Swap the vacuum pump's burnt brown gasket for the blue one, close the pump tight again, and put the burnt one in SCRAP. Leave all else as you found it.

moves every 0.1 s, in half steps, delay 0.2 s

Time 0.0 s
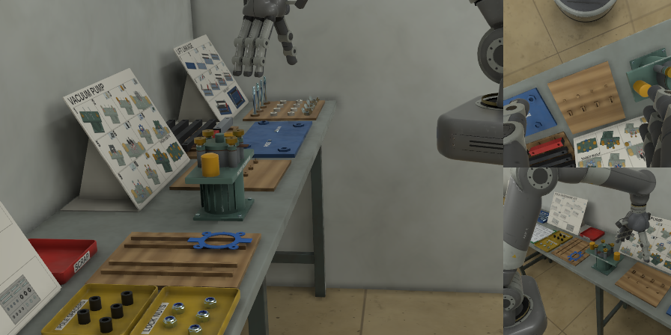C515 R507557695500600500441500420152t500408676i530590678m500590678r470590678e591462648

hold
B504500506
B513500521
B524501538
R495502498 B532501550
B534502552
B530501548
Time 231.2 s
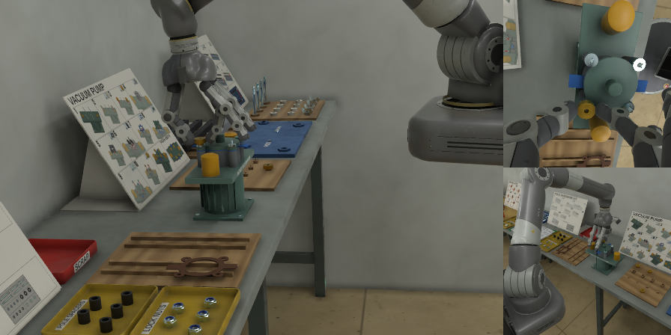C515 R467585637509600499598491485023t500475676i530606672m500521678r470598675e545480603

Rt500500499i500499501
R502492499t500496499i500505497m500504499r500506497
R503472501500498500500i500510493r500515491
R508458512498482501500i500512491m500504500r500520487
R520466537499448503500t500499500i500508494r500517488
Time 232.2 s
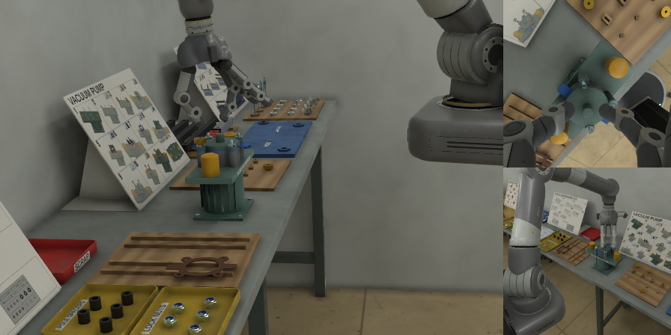C515 R475577650506600503587493549032t500471675i530618663m500527678r470621661e554470612

R533506559498408501500
R530512557498412501500
R528520558498414501500
R527526556498414501500i500506495
R525534555499414498500
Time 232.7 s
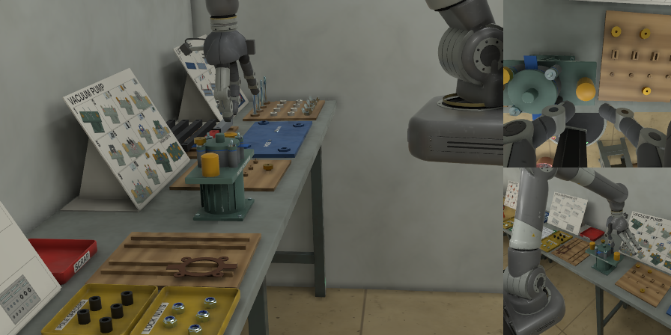C515 R484578667501600505514495599032t500471675i530619662m500527678r470624657e562464626

R523540551499416498500i500504497
R521544552497416499500i500503497
R521544552498414501500
R522546554500412500500
R524548553500412500500
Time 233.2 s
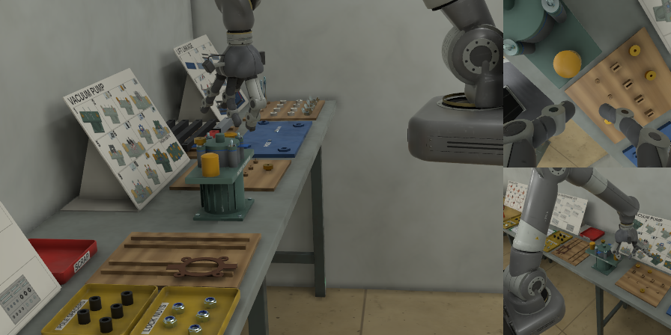C515 R490589682498600502436497577032t500471675i530624658m500527678r470625657e562464637

R524548553499412498500
R524546553499412498500
R522548554500410500500
R523550556500408500500
R524550557502408499500
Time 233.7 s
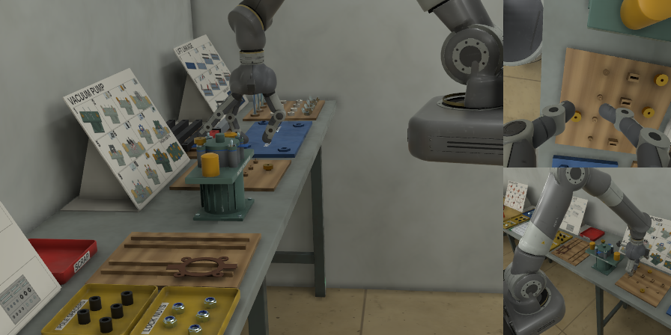C515 R497602697499600500400499501032t500471675i530625657m500527678r470625657e559469652

R522548554502410499500
R520542546502420499500
R516530537502440499500
R509516518500470500500
hold
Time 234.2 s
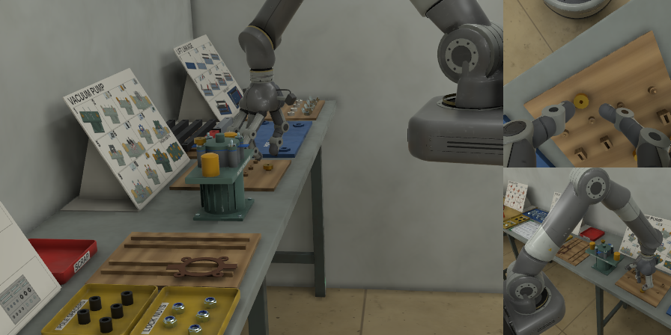C515 R503615711500600500432500427032t500471675i530625657m500527678r470625657e559476670

hold
hold
R499512498i500499501m500498499
R499526498t500503499i500495504m500494498r500497503
R499530498t500501500i500499501m500498499r500499500e481514503
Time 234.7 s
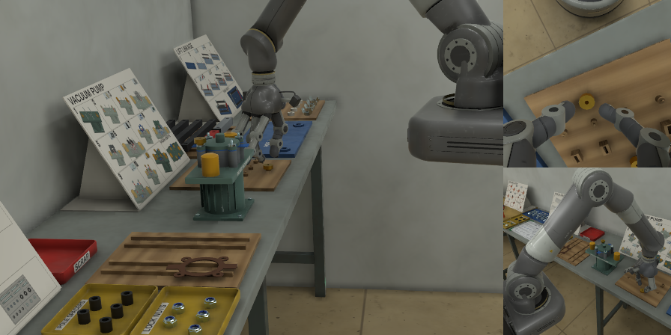C515 R503617712500600500438500422032t500471675i530625657m500527678r470625657e560477672

R500524500t500502499i500496504m500496499r500497502
R500514500t500502500i500493505r500495504
Ri500492506r500493505
Rt500499501i500504496m500501501r500503498
Rt500502500i500503498m500498500r500501499
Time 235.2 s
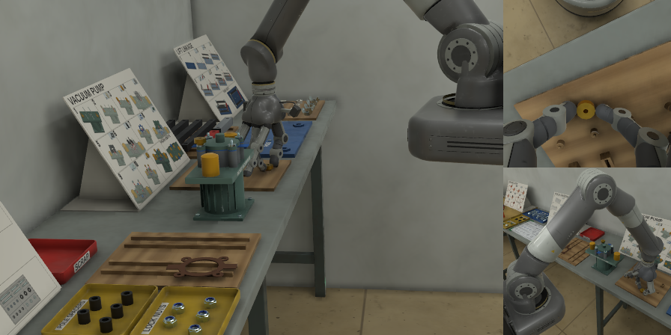C515 R503623712500600500438500422025t500474675i530618663m500522677r470620661e556480674

Ri500498502r500497503
Ri500493505m500497499r500493505
Rt500502500i500492506m500497500r500492506
Ri500494504r500495503
Rt500502500i500495504r500494504
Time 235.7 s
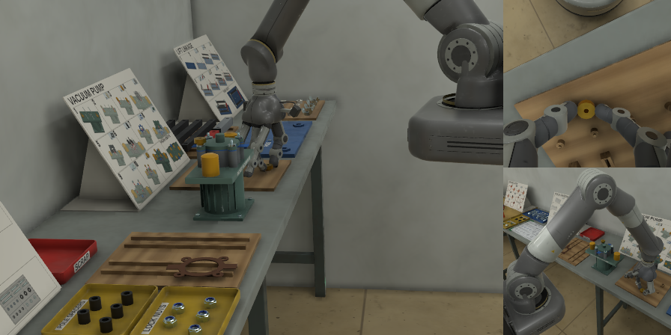C515 R503623712500600500438500422023t500474675i530615665m500521677r470616664e557480674

Rt500503499i500496503m500497499
Rm500496499
Rr500498501
R500496500
R499476498
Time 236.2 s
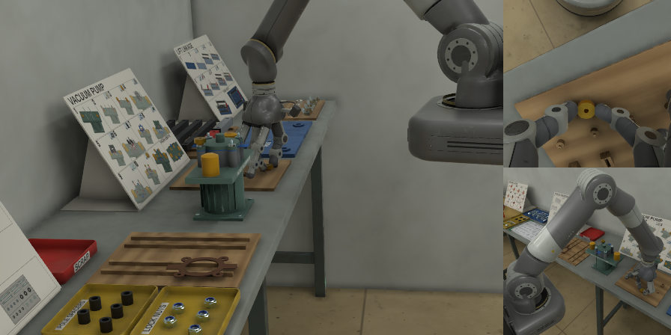C515 R503623712500600500438500422022t500475675i530609669m500520677r470609669e557480674

R499450494500496500500
R497424479500488500500
R493404468500480500500
R490392461500474500500
R487390455499472498500
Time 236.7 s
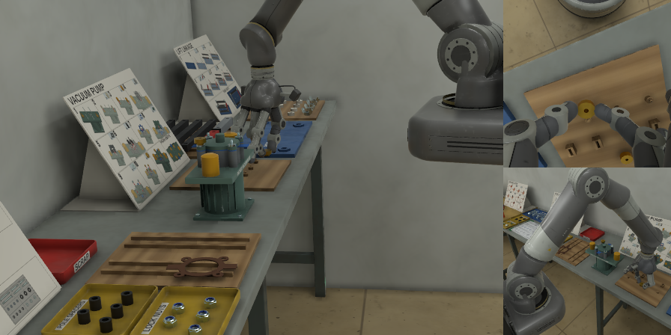C515 R502610709500600500443500418021t500475675i530609669m500520677r470608669e561475670

R485396443499464498500
R481406429499452498500
R479428412499440498500
R474452397499428498500
R470478388499418498500
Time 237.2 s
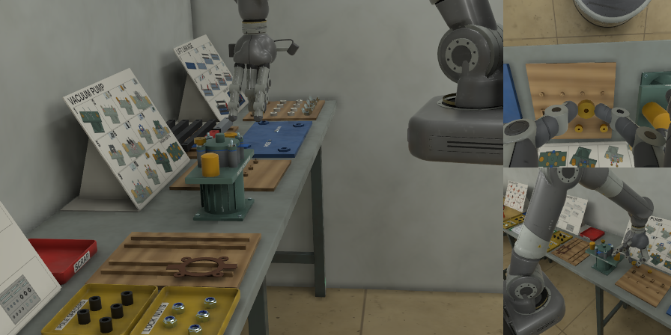C515 R498582693499600501477500403021t500475675i530609669m500520677r470608669e574462656

R468498384499414498500
R471508385499414498500
R473508391498420501500
R478506410498434501500
R484504435500452500500
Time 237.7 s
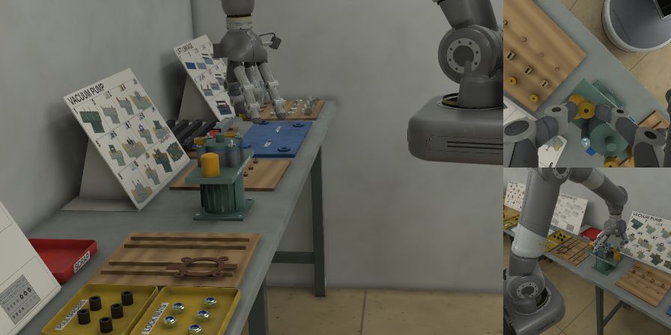C515 R490578662500600501554500416021t500475675i530609669m500520677r470608669e575460649

R490504467500476500500
R497500490498494501500
hold
hold
R498512501
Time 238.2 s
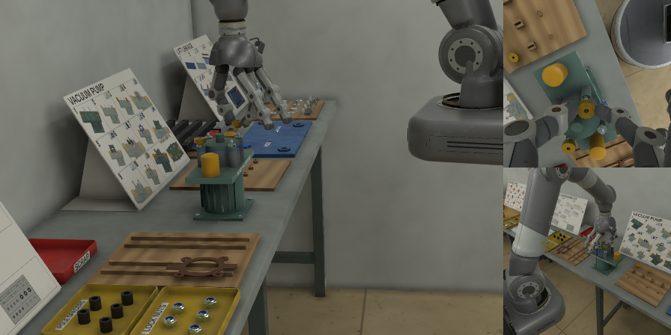C515 R487579650500600501577500436021t500475675i530609669m500520677r470608669e573460647

R499522503
R501522502
R500514500500508500500
R502508499500544500500
R499506498500582500500
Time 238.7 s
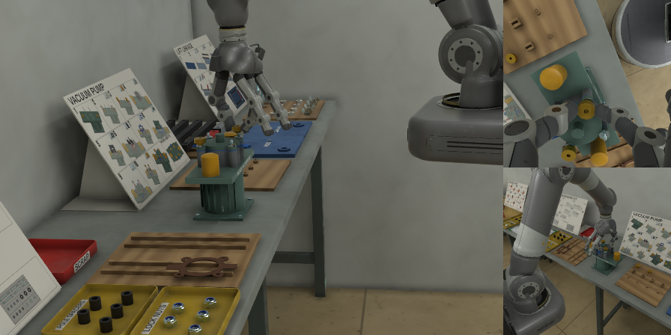C515 R487583650500600500576500435021t500475675i530609669m500520677r470608669e571461648

R500500500500598500500
R500498500500602500500t500502500
R500498500500602500500
R500498500500602500500m500495498
R500500500500602500500
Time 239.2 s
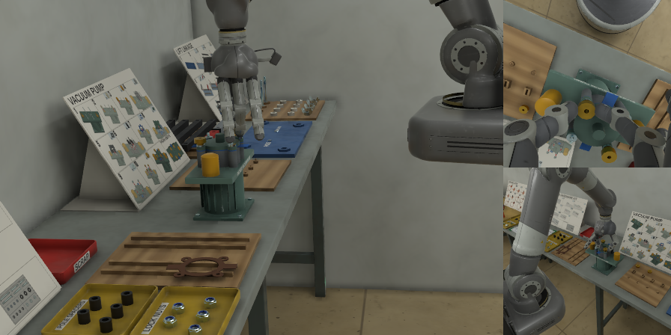C515 R487584650500600500504500400022t500475675i530609669m500520678r470608669e570461645

R499500498500602500500
R500498500500602500500
R500498500500600500500
R498500501500600500500
R498500501500602500500
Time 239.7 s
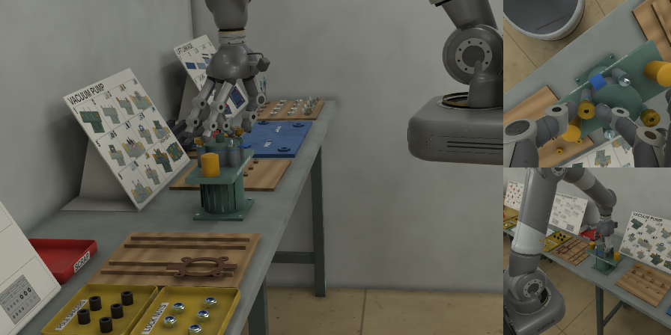C515 R487584650500600500418500443021t500475676i530609669m500520677r470608669e569461640

R500498500500602500500
R500498500501602502500
R498500501501602502500
R498500501500602500500
R501500502500602500500
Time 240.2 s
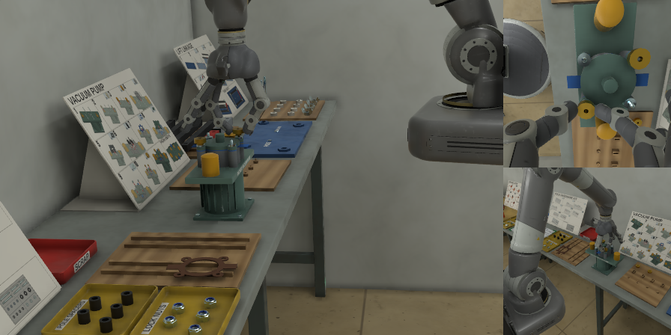C515 R487584650500600500407500537021t500475676i530609669m500520677r470608669e568461636

R501498502500600500500
R500498500500600500500
R500500500500602500500
R500500500500602500500
R501500502500602500500
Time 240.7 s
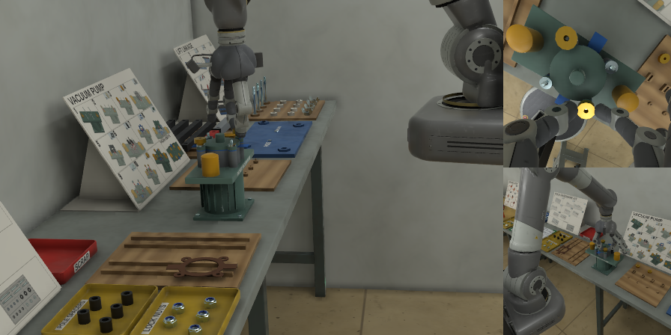C515 R487584650500600500480500598021t500475676i530609669m500520677r470608669e567461632

R501498502501602502500
R500498500501600502500
R500500500500602500500
R502500499500602500500
R502500499502602499500t500503499m500496499
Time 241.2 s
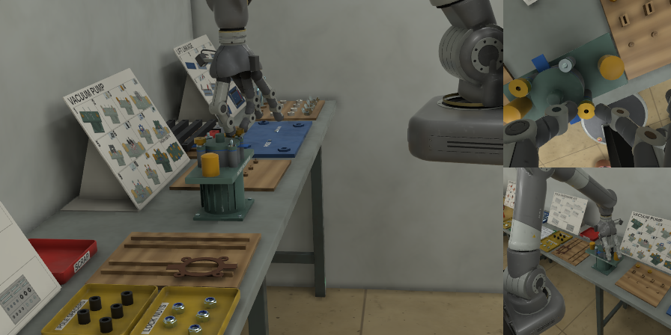C515 R487584651499600500571501570022t500475676i530609669m500520677r470608669e567461627

R502500499500602500500t500501500m500498500e492506470
R500500500500602500500t500499500m500501500
R502500499500574500500
R502500499500532500500
R500500500
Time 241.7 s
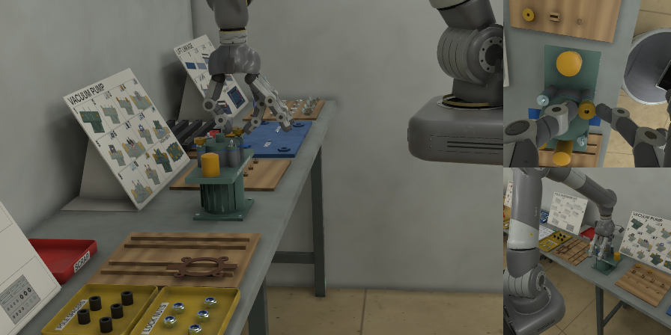C515 R487584650500600500598500480024t500475676i530609669m500522678r470608669e565462620

hold
hold
R500500500500472500500
R500500500500428500500
R500500500500404500500m500498499
R500498500500398500500i500501499m500499500r500501499
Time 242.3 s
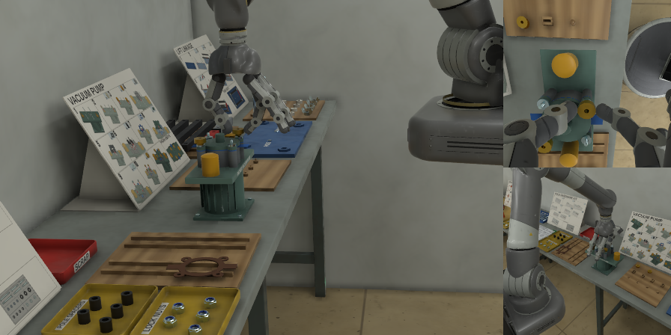C515 R487584650500600500598500482025t500474676i530609669m500522678r470608669e565462620

R500498500500398500500i500506496m500501500r500506496
R498498501500398500500
R498498501500398500500
R501498502500400500500i500503498r500504498
R500498500500400500500i500506495r500507495
